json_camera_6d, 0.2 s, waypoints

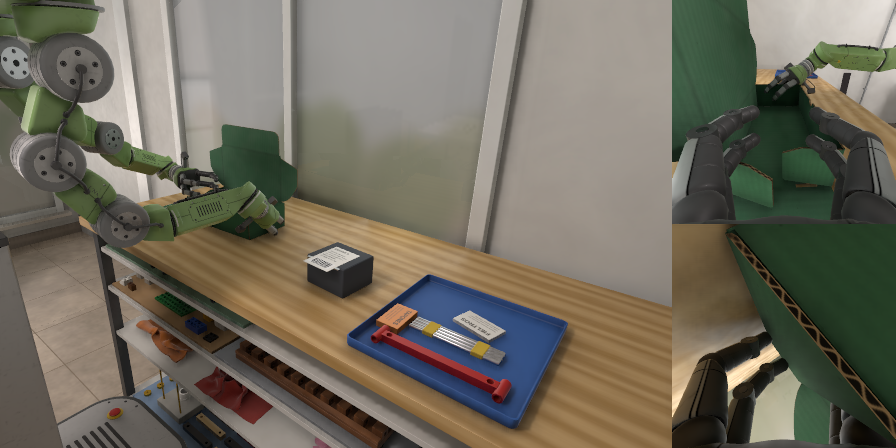R -199 -15 1330, 12 19 98, -67 -71 22, 33, tips 18 -20 145, 18 29 144, -18 24 146, -18 -2 146. L -439 -126 1436, 78 33 -54, -62 27 -74, 55, tips 19 36 147, 18 -36 147, -18 -37 147, -18 35 147. Base. Camera 508, 3 -93 -36
{"right": {"position": [-0.199, -0.015, 1.330], "rotation": [-0.737, 0.674, -0.041, -0.665, -0.715, 0.215], "gripper": 0.033, "thumb": [0.018, -0.020, 0.145], "index": [0.018, 0.029, 0.144], "middle": [-0.018, 0.024, 0.146], "ring": [-0.018, -0.002, 0.146]}, "left": {"position": [-0.439, -0.126, 1.436], "rotation": [0.096, -0.907, -0.410, -0.623, 0.266, -0.735], "gripper": 0.055, "thumb": [0.019, 0.036, 0.147], "index": [0.018, -0.036, 0.147], "middle": [-0.018, -0.037, 0.147], "ring": [-0.018, 0.035, 0.147]}, "base": [0.000, 0.000, 0.000]}

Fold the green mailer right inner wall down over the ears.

{"right": {"position": [-0.206, 0.016, 1.339], "rotation": [-0.771, 0.637, 0.001, -0.629, -0.760, 0.162], "gripper": 0.018, "thumb": [0.018, -0.018, 0.144], "index": [0.018, 0.023, 0.144], "middle": [-0.018, 0.016, 0.143], "ring": [-0.018, 0.011, 0.140]}, "left": {"position": [-0.439, -0.118, 1.437], "rotation": [0.098, -0.909, -0.406, -0.626, 0.260, -0.735], "gripper": 0.056, "thumb": [0.019, 0.036, 0.147], "index": [0.018, -0.036, 0.147], "middle": [-0.018, -0.035, 0.147], "ring": [-0.018, 0.034, 0.146]}, "base": [0.000, 0.000, 0.000]}
